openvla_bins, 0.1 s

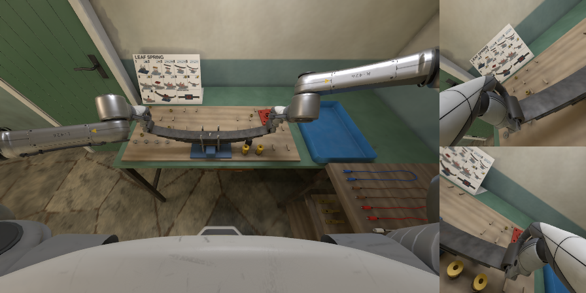R 235 -87 678, -6 57 82, 4 -82 57, 0, tips 19 43 120, 20 60 121, 7 49 69, -11 46 60. L -328 -88 678, -7 57 82, 4 82 -57, 0, tips 19 -43 120, 20 -61 121, 7 -49 69, -11 -47 60. Base. Head 0 55. Camera 689, 0 -57 -82

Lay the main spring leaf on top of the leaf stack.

128 130 131 128 128 128 0 127 120 133 126 136 133 128 128 128 128 128 128 128 130 131 128 128 128 0 126 137 133 126 120 135 128 128 128 128 128 128 128 128 128 128 128
